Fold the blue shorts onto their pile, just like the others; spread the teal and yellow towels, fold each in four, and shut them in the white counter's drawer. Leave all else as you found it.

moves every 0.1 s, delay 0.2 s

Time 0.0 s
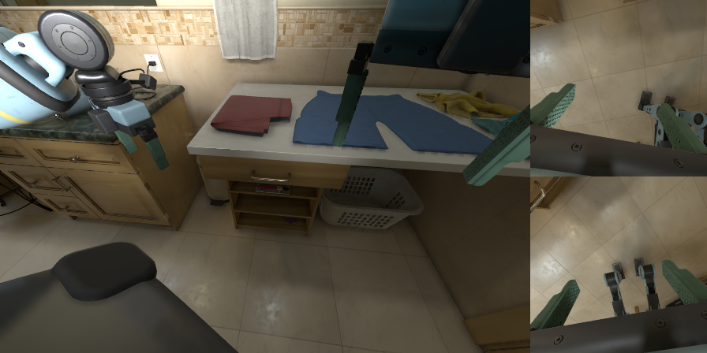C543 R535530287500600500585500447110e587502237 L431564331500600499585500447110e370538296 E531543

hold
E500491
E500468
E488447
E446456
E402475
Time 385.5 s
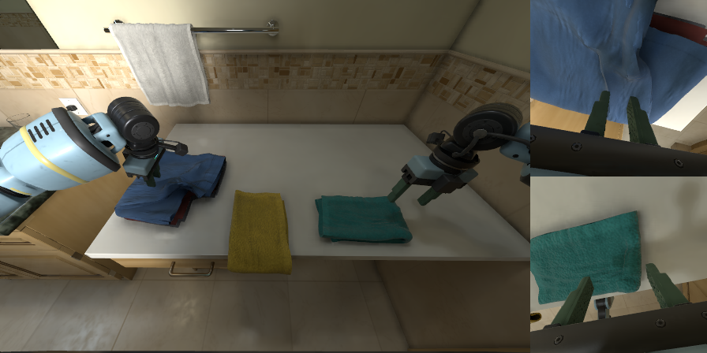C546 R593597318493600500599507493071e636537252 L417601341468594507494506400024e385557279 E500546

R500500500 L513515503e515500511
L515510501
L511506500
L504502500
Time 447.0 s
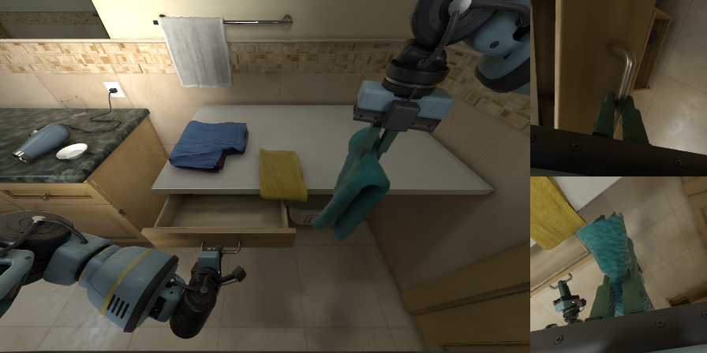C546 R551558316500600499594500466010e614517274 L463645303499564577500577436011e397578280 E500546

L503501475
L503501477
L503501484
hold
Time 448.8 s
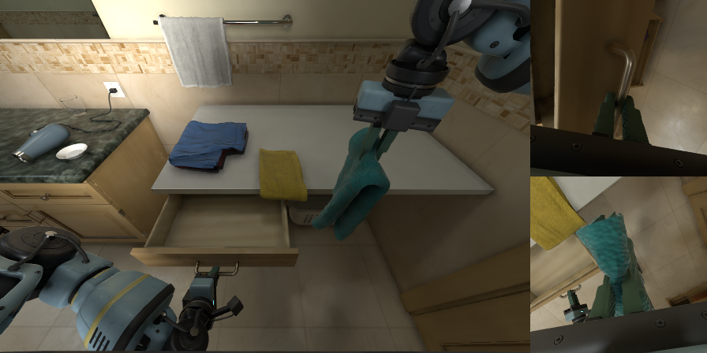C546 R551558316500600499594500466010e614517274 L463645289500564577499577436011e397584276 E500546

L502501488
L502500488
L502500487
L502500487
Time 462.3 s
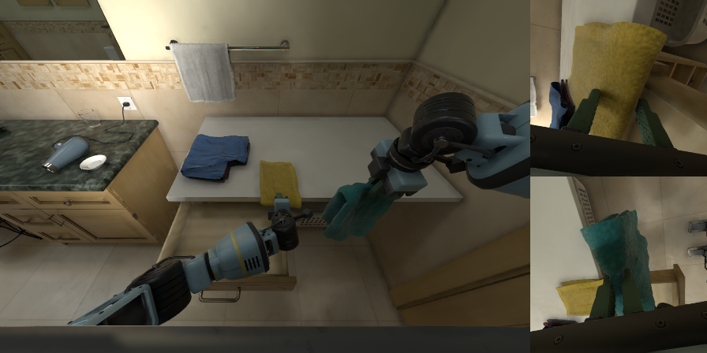C546 R567590321500598521500521402010e630544267 L514644354500550587500587450038e445610271 E500546

L500499500500500500490
L500499500500500500490
L500498500500500500492
L500498500500500500492
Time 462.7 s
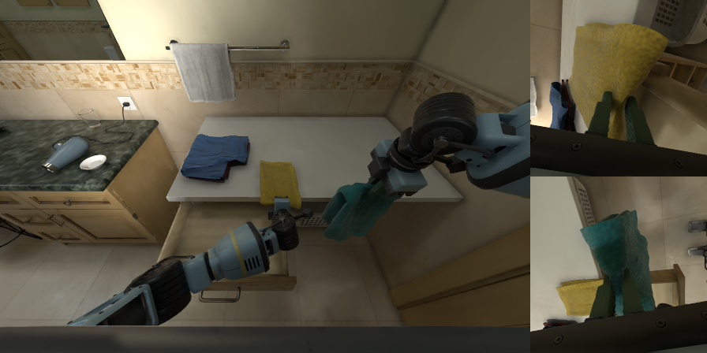C546 R567590321500598521500521402010e630544267 L514644354500550587500587450016e445610271 E500546

L500499500500500500495
L500500500500500500495
L500500500500500500495
L500500500500500500495
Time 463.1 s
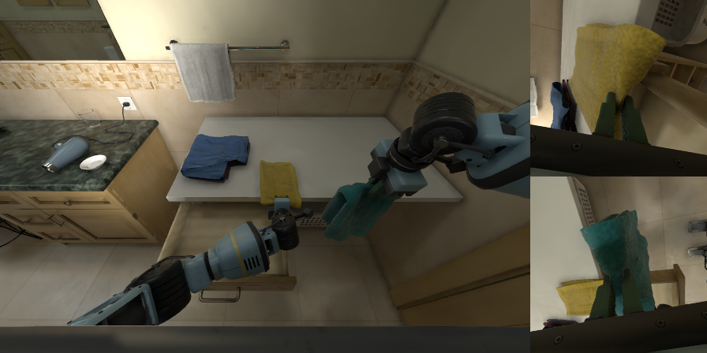C546 R567590321500598521500521402010e630544267 L514643354500550587500587450009e445610271 E500546

L500500500500500500495
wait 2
L500494500499500500500e498497505
L500487499497500500500
L500478499495500501500
L500473499494499501500
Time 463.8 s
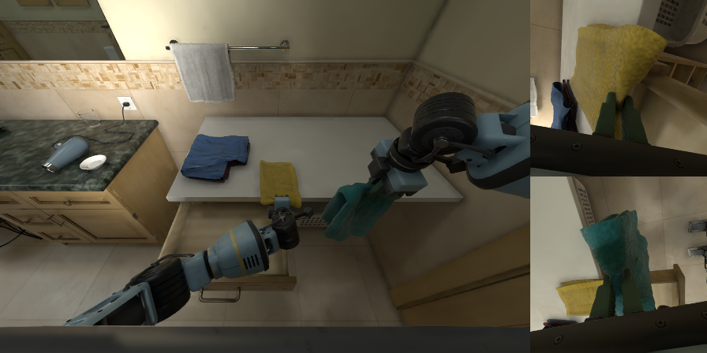C546 R567590321500598521500521402010e630544267 L514640354501551586500586449009e445609273 E500546

L500471499494499500500
L500471499494500500500
L499470499495500500500
L499469499495500500500
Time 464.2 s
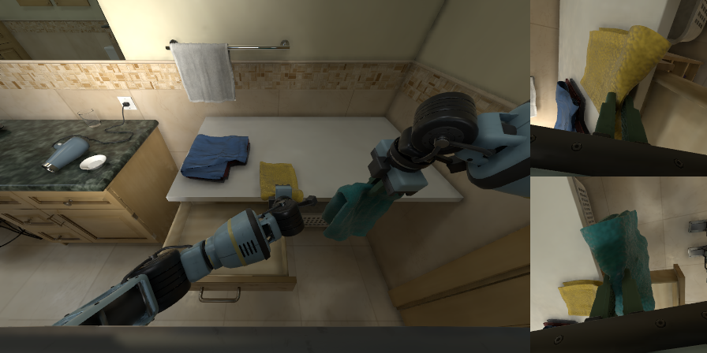C546 R567590321500598521500521402010e630544267 L513628353500559581500581441009e445606276 E500546

L499470499495500500500
L499469499495500500500
L499470499495500500500e504485512
L498470499495499500500e504484513
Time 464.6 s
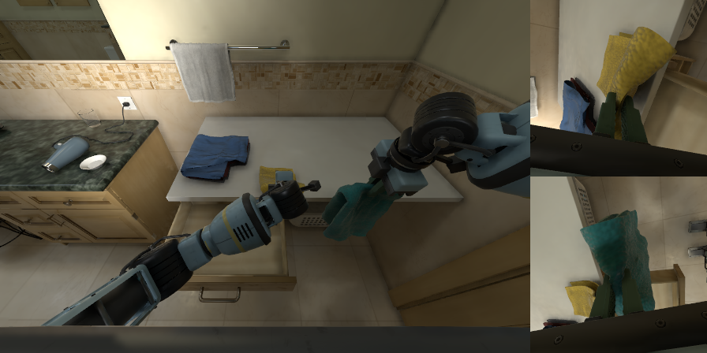C546 R567590321500598521500521402010e630544267 L513614353500564577500577436009e446601280 E500546

L496472499494499500500
L496473498495500500500
L493470497496500500500
L488469496495500500500
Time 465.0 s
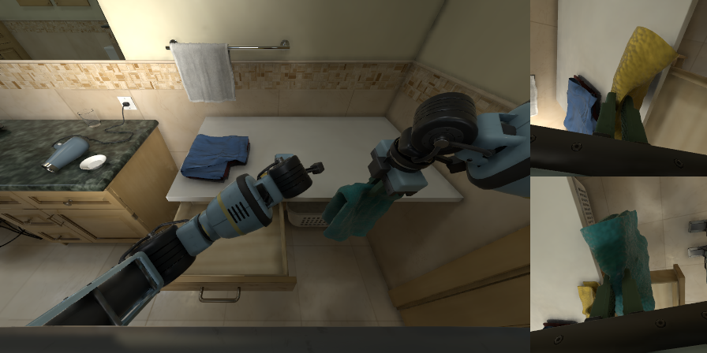C546 R567590321500598521500521402010e630544267 L512602352500570572500572430009e447595285 E500546

L484471494495500500500
L481473493496500500500
L479477493496500500500
L478482493496499500500
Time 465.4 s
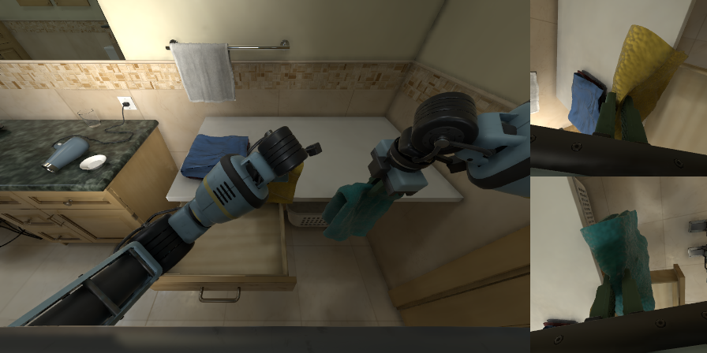C546 R567590321500598521500521402010e630544267 L505589350500574567500567426009e446590289 E500546

L478490492496499500500
L476495492497500500500
L474498492498500500500
L472498491498500500500e469495503
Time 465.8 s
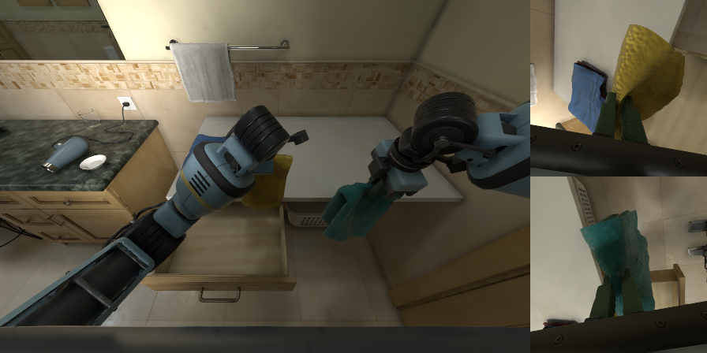C546 R567590321500598521500521402010e630544267 L495583346500577564500564423009e440590290 E500546

L471498490497500500500e460486506
L469498491e460486503
L469499491498500500500e463490499
L468499491497500500500e465492496
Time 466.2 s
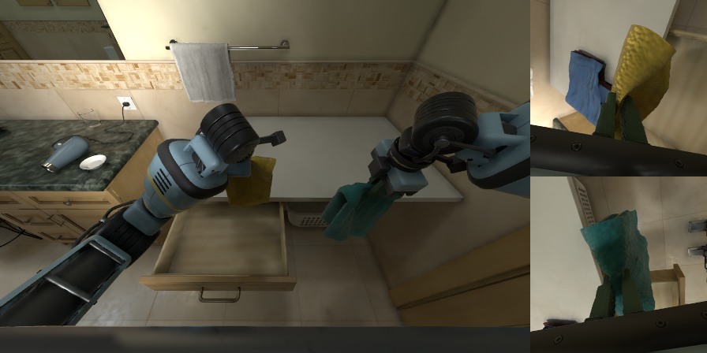C546 R567590321500598521500521402010e630544267 L482583342500578562500562422009e424587291 E500546

L469499491e464489495
L469499492498499500500e460484494
L469500494e460482492
L470500495498500500500e460480490
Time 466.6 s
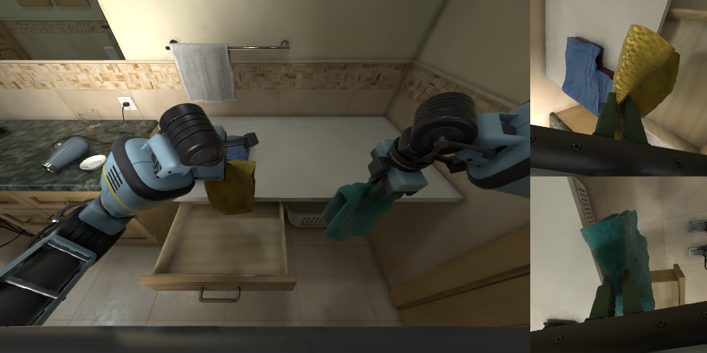C546 R567590321500598521500521402010e630544267 L468583338499580560500560420009e408582288 E500546

L471503496e461480487
L471506496e461480484
L471509496e464484481
L471512497498500499500e470493478
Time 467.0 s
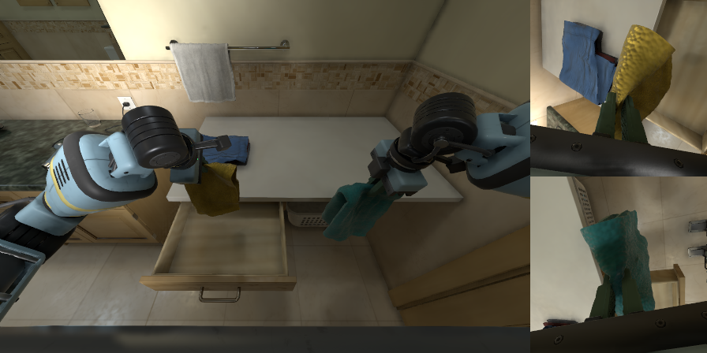C546 R567590321500598521500521402010e630544267 L455584336499581559500559419009e390573283 E500546

L472513497
L473514498499500500500
L478513499
L484509499
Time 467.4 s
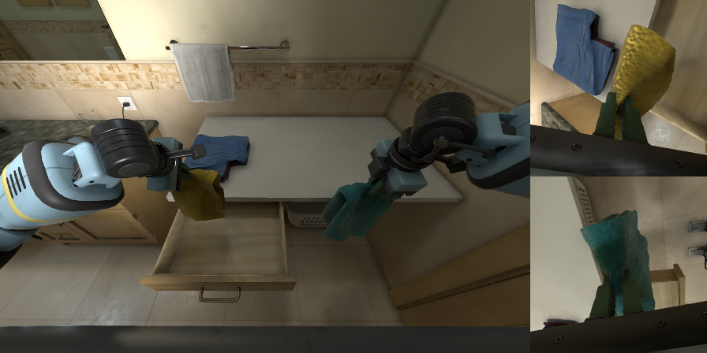C546 R567590321500598521500521402010e630544267 L443590335500582557500557418009e378572273 E500546

L492505499
hold
hold
hold
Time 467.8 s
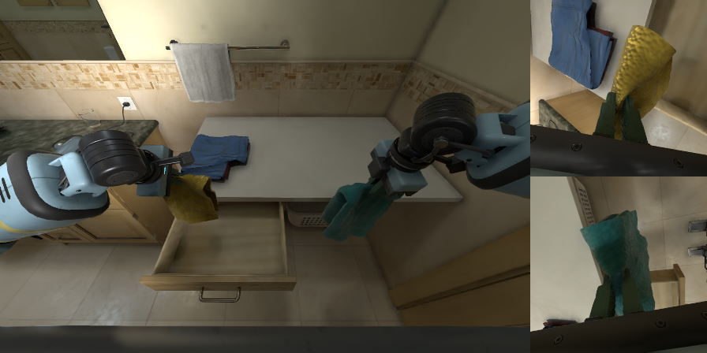C546 R567590321500598521500521402010e630544267 L439593335500582557500557418009e375572269 E500546

hold
hold
hold
hold
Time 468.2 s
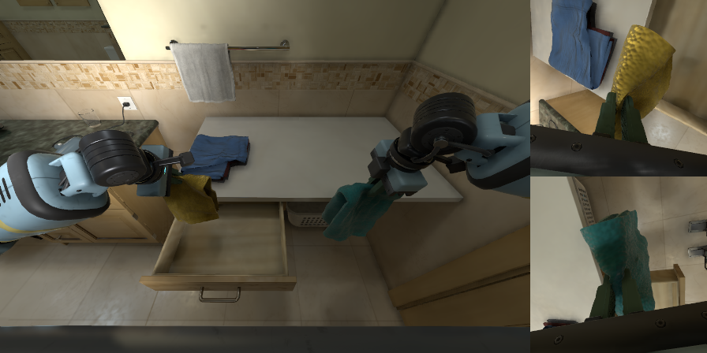C546 R567590321500598521500521402010e630544267 L439593335500582557500557418009e375572269 E500546

hold
L499500500499500500500
hold
hold
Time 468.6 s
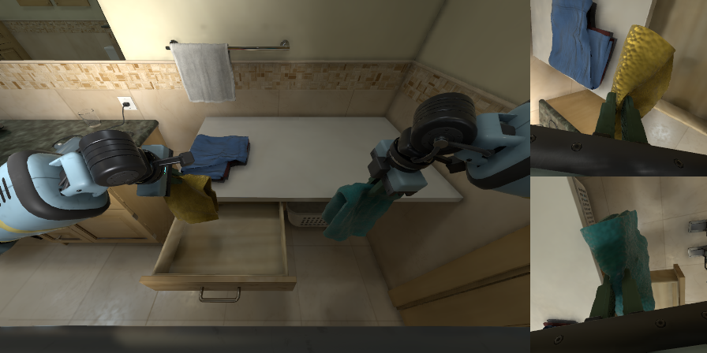C546 R567590321500598521500521402010e630544267 L439593335500582557500557418009e375572269 E500546

hold
hold
hold
hold
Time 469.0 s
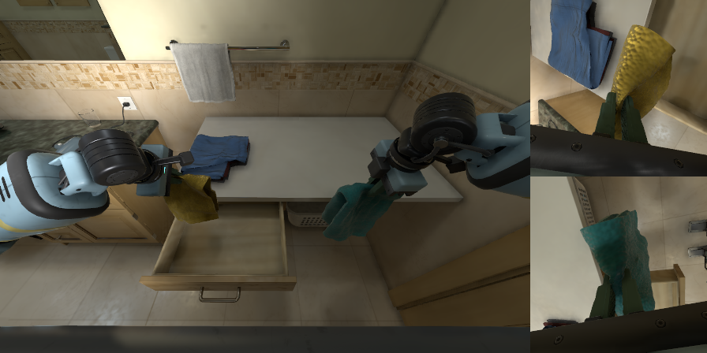C546 R567590321500598521500521402010e630544267 L439593335500582557500557418009e375572269 E500546

hold
hold
hold
hold
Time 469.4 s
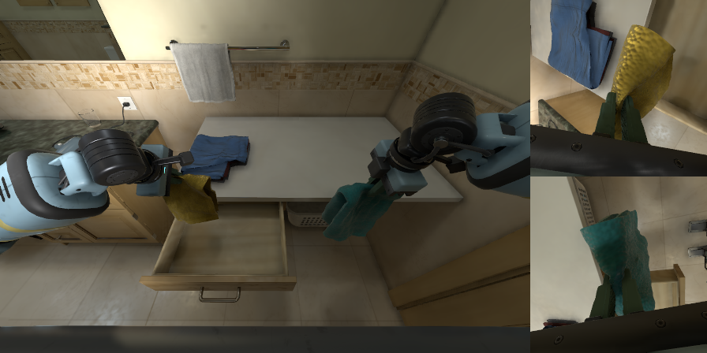C546 R567590321500598521500521402010e630544267 L439593335500582557500557418009e375572269 E500546

L500505500
L500510501
L499516502
L498521503
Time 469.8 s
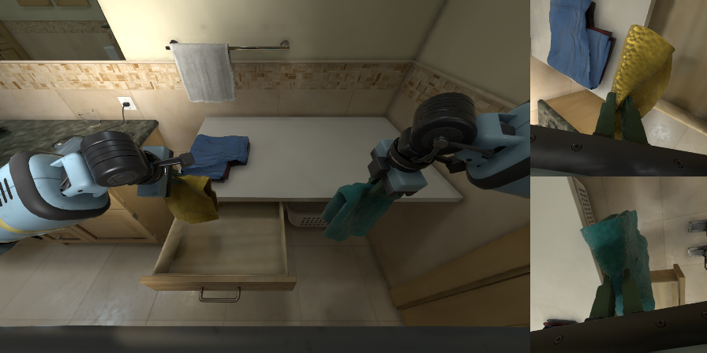C546 R567590321500598521500521402010e630544267 L439595335500582557500557418009e375573268 E500546

L498522505
L499521506
L500519508
L500519509
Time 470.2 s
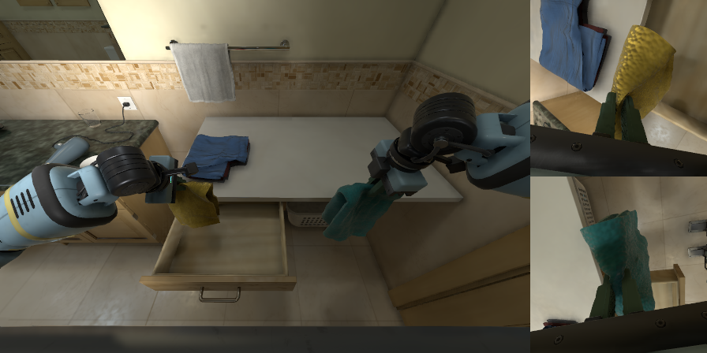C546 R567590321500598521500521402010e630544267 L438604337500582557500557418009e375576266 E500546

L500517511
L500516513
L500517515
L500517515
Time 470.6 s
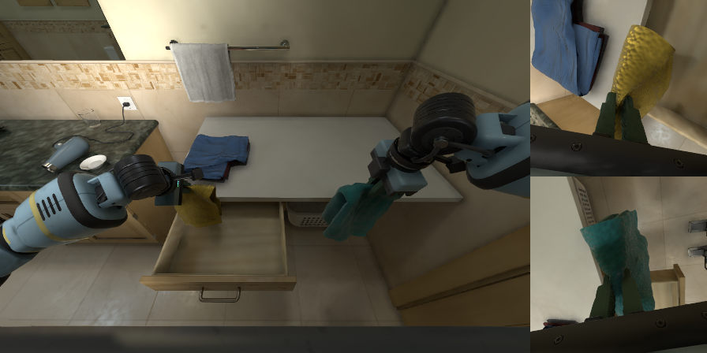C546 R567590321500598521500521402010e630544267 L438611342500582557500557418009e377579267 E500546

L500517515
L500517515
L499517512
L500515507
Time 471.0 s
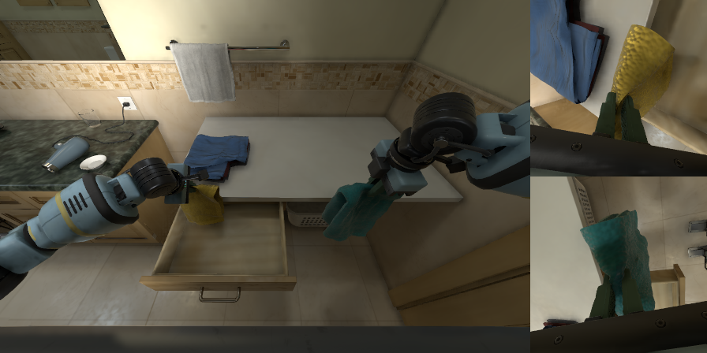C546 R567590321501598521500521402010e630544267 L438619349500582557500557418009e380582268 E500546

L500513496499500500500
L500511485
L500509478498500500500
L500508476497500500500
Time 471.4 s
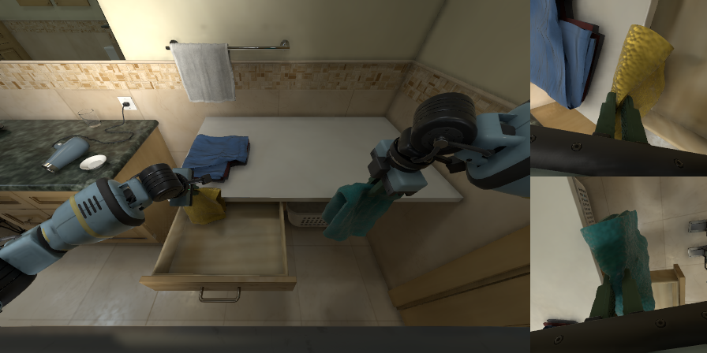C546 R567590321500598521500521402010e630544267 L438625348500582557500557418009e380585267 E500546

L500507478497500500500
L500507478497500500500
L500506478497500500500
L500507478496500500500e493497493
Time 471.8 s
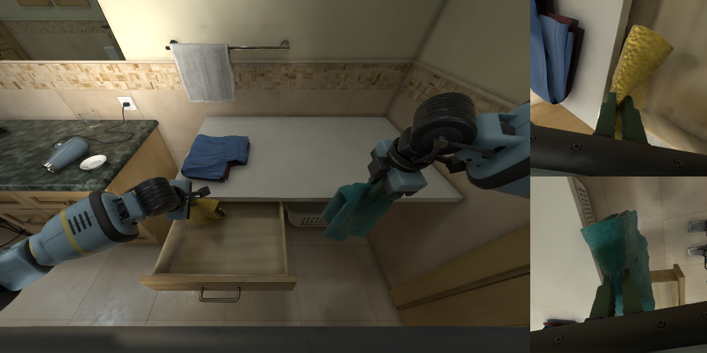C546 R567590321500598521500521402010e630544267 L438628338500584554500554416009e377585262 E500546

L500509480496500500500
L500510481497500500500
L500512480497500500500
L500513481497500500500
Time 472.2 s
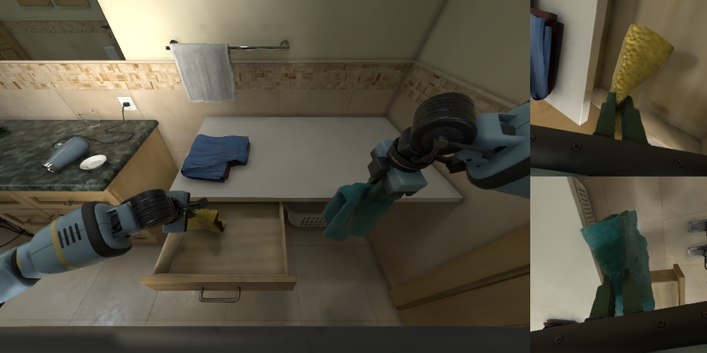C546 R567590321500598521500521402010e630544267 L438632329500587550500550413009e374585259 E500546

L500511486497500500500
L500508490
R500500500 L500504495498500500500
L500502498
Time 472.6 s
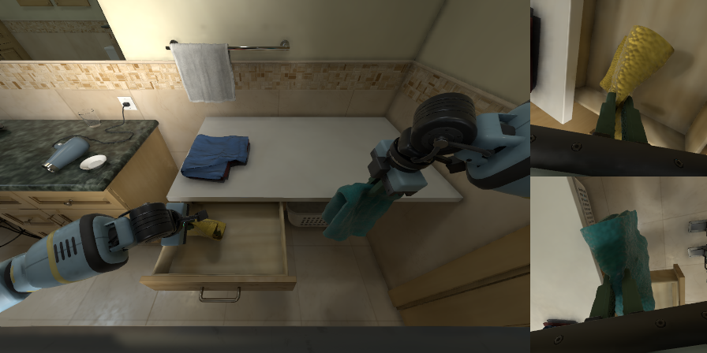C546 R567590321500598521500521402010e630544267 L438637323500588547500547412009e373586256 E500546

hold
hold
hold
hold
hold
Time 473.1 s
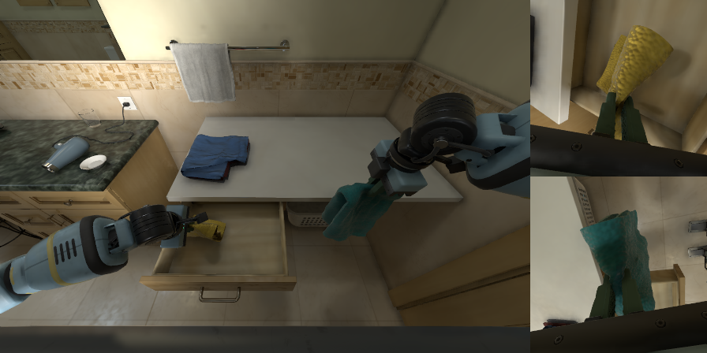C546 R567590321500598521500521402010e630544267 L438637322500589546500546411009e373586256 E500546

L500499500500500500500
hold
L500500500
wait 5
L500503496499500500500
L501506493498500500500
L501510489497500500500
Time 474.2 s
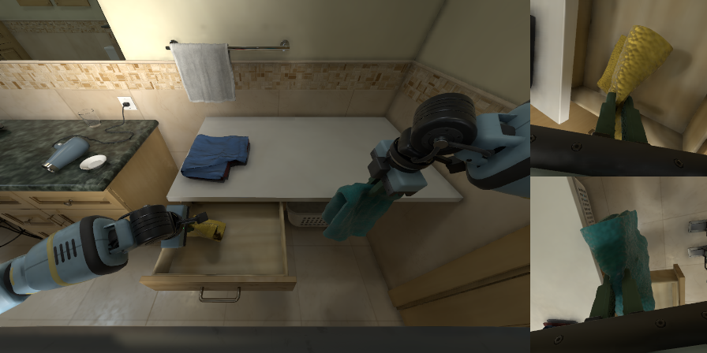C546 R567590321500598521500521402010e630544267 L438637322500588547500547412009e373586255 E500546

L500512487497500500500
L500514486497500500500
L500514487497500500500
L500514488497500500500
